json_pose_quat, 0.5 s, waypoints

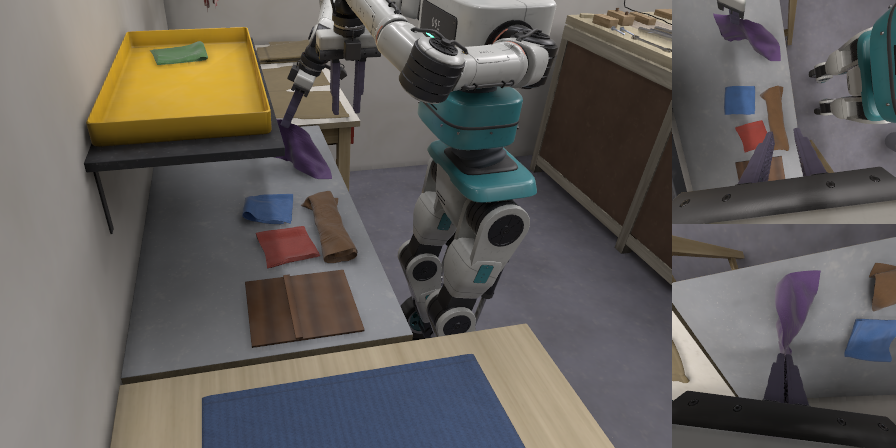R 471 -233 148, 39 -12 -91, 31 95 1, 2. L 380 94 313, 0 -7 -100, -100 2 0, 36. Base. Camera 657 1172 756, -19 -80 -56, -97 22 1
{"right": {"position": [0.471, -0.233, 0.148], "rotation": [0.206, 0.156, 0.966, -0.029], "gripper": 0.002}, "left": {"position": [0.380, 0.094, 0.313], "rotation": [0.025, 0.699, -0.714, 0.022], "gripper": 0.036}, "base": [0.000, 0.000, 0.000]}

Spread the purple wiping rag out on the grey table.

{"right": {"position": [0.456, -0.258, 0.143], "rotation": [0.175, 0.280, 0.944, -0.021], "gripper": 0.000}, "left": {"position": [0.380, 0.093, 0.314]}}
